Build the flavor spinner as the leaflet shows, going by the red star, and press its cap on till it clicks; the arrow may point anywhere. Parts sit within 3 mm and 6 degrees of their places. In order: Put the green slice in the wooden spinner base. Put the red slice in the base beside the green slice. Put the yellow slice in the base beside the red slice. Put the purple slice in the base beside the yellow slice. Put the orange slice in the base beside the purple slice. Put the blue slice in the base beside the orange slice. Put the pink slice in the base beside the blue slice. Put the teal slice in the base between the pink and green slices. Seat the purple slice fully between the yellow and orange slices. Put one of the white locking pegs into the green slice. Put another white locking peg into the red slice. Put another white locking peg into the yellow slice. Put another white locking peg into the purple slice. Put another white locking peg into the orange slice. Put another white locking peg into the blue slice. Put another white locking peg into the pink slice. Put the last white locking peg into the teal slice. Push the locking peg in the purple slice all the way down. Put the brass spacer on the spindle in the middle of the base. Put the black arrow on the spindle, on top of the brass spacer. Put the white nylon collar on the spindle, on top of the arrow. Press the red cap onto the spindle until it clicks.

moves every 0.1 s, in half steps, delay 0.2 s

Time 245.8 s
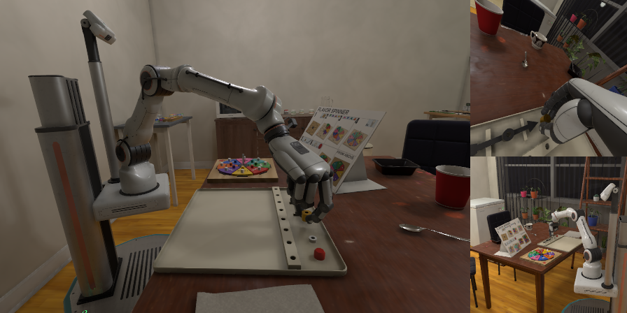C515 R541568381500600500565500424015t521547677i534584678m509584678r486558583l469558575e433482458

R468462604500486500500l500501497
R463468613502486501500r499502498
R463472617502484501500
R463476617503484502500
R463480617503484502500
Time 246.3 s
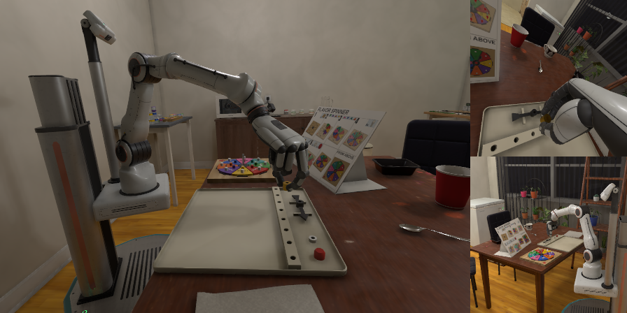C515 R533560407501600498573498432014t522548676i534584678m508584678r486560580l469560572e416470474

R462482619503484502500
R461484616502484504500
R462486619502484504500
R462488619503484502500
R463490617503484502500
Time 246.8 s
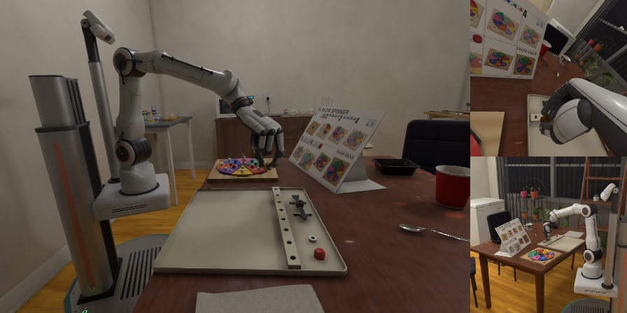C515 R523555439501600498583498444014t522548676i534584678m508584678r486560580l469560572e397464486

R463490617503484502500
R463492617503486502500
R464496615503486502500
R467498610503484502500
R470500598503486502500
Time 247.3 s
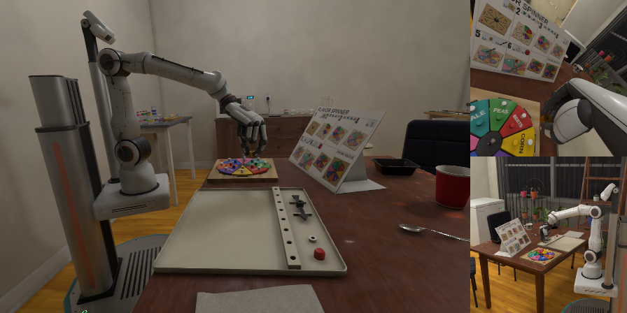C515 R513553471501600498590498456014t522548676i534584678m508584678r486560580l469560572e380464490

R474502582505488503500
R478504566503490502500
R486508545503494502500
R492512526
R498512512503498502500
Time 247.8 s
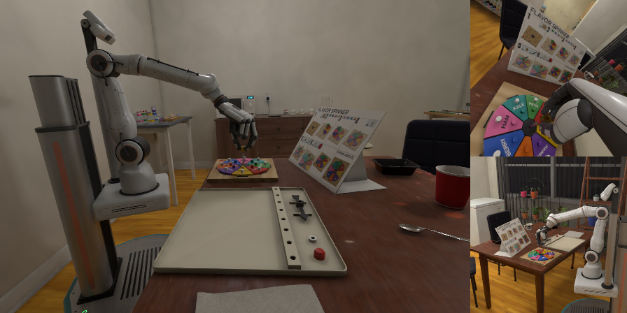C515 R506554492501600499594499465014t522548676i534584678m508584678r486560580l469560572e373464487

hold
hold
Rt500512496m500494498r500501499
hold
hold
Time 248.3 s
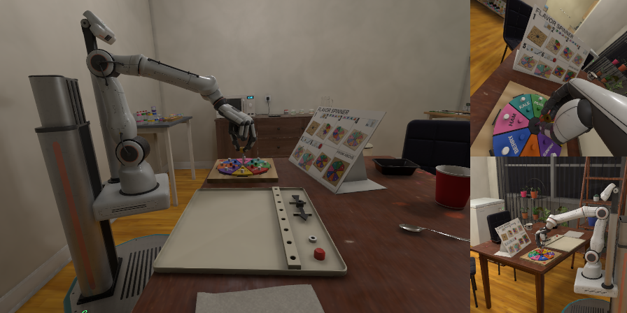C515 R506555493500600500594500466014t522548676i534584678m508584678r486560579l469560572e374464487

hold
R499500497
hold
R501500498
hold
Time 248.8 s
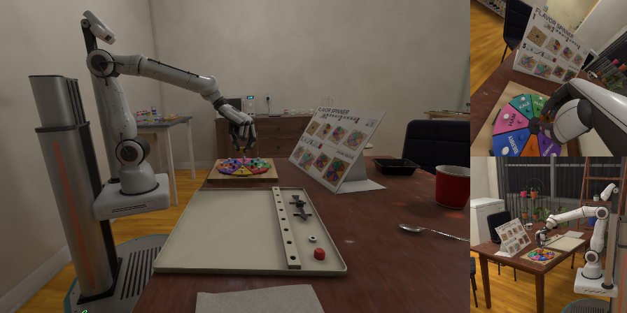C515 R506556493500600500594500466014t521548676i534584678m509584678r486561579l469560572e374464487

hold
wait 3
R499506497
R500512496
R502514497
R501512498
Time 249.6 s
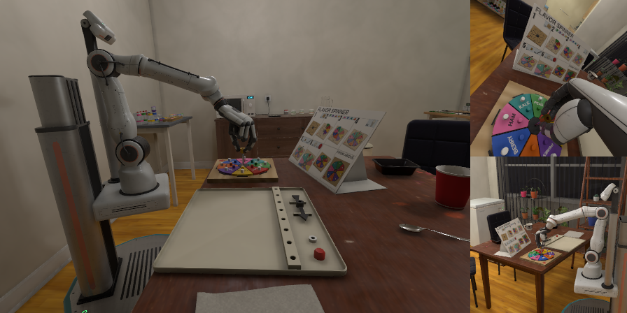C515 R506558492500600500594500466014t521548676i534584678m509584678r486561579l469560572e375464488

hold
hold
hold
R499510502
R499522502
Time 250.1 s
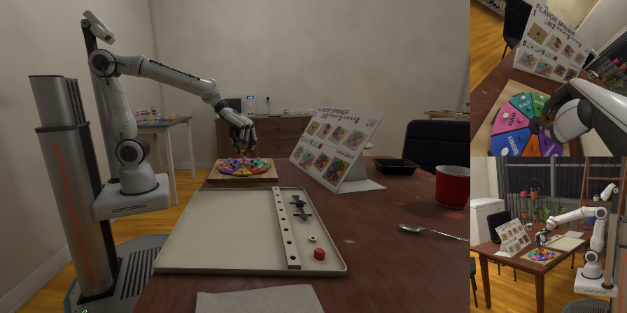C515 R506559492500600500594500466014t521548676i534584678m509584678r486561579l469560572e375464488

R498532499
R501536498
R501536498
R498530499
R498520499
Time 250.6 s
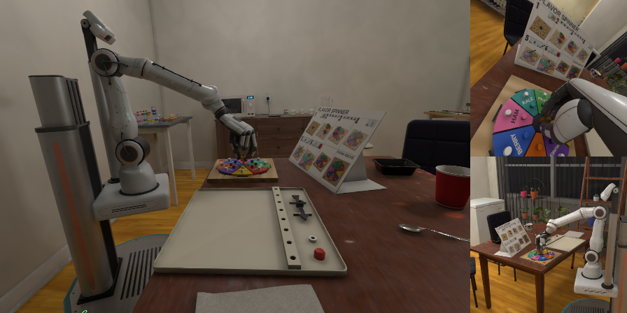C515 R506568493500600500594500466014t521548676i534583678m509584678r486561579l469560572e379464488

R500514500498500499500
hold
hold
hold
Rt500509498i499495499m500495499
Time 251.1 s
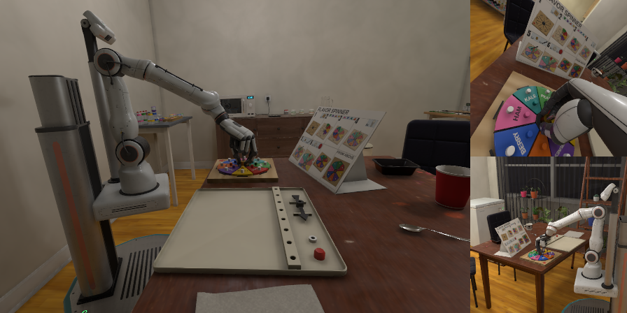C515 R506571493500600500594500466014t521548676i534583678m509584678r486561579l469560572e380464488

Rt500503499i500498499m500498499
Rt500499500i500501500m500501500
Rt500499500i500502500
Rt500499500i500502500m500502500
Rt500498500i500503500m500503500
Rt500495500i500506500m500507500r500499502l500499502
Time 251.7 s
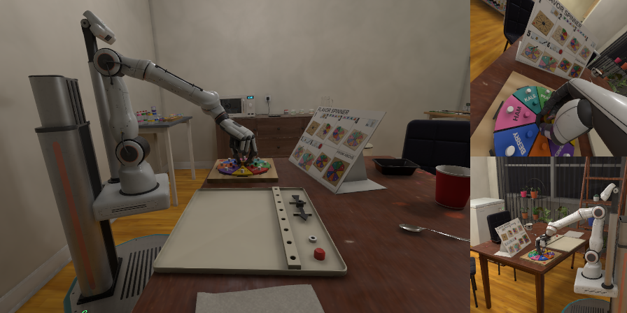C515 R506571493500600500594500466018t521546676i534585678m509585678r486561579l469560572e380464488

Rt500495500i500506500
Rt500497500r500497509l501497507
Rr500498506l501498504
Rl501498508
R498486499t501500500r500500503l501499506
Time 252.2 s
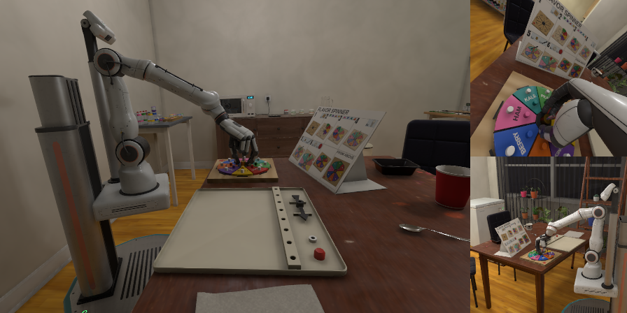C515 R506571493500600500594500466030t521541676i534592678m509592678r486558586l469557578e380464488

R498468499l501499506
R500440500r500500503
R503424490r500500503
R517438450502496501500r500500503
R533466406501492503500r500500503
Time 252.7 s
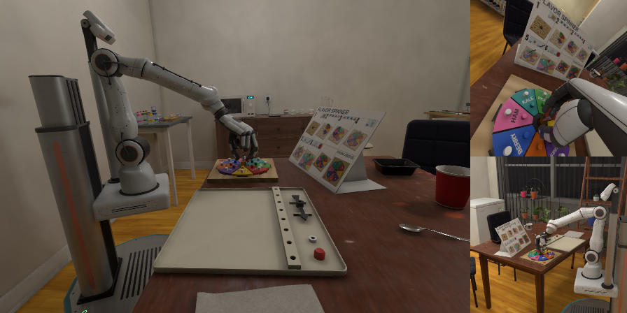C515 R507559492501600499594499466030t521541676i534592678m509593678r486558591l470555584e375464488

R544488382502490501500
R546496379500490500500
R545502376498490499500
R545504376499490497500
R544508378499490497500
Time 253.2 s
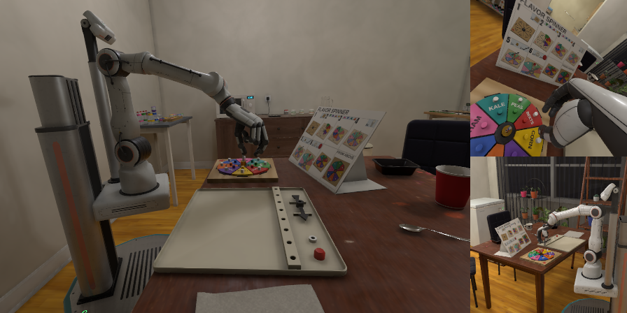C515 R517555465499600500596501473030t522541676i534592678m509593678r486557593l470555585e388463489

R544510378499490497500
R544512378498492499500
R544514378497492498500
R545516381498490496500
R544520382499490497500
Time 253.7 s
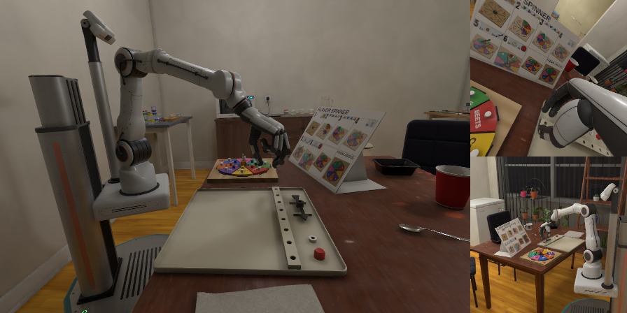C515 R529557431499600501599502483030t522541676i534592678m509593678r486557593l470555585e410467476

R539522391499492497500
R534524404498494496500
R527524424498496496500
R521524443498496499500
R513522466
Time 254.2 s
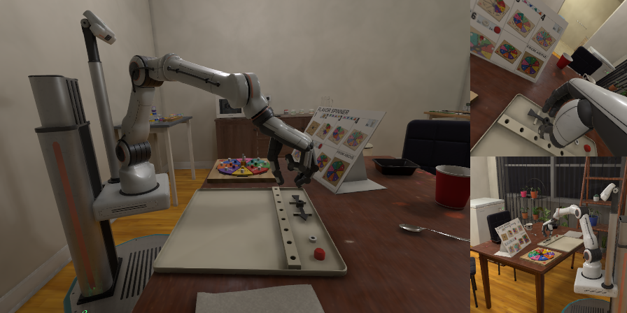C515 R540563402499600501600501491030t522541676i534592678m509593678r486557593l470555585e427479459

R506518485
R500508496
hold
hold
R499498502
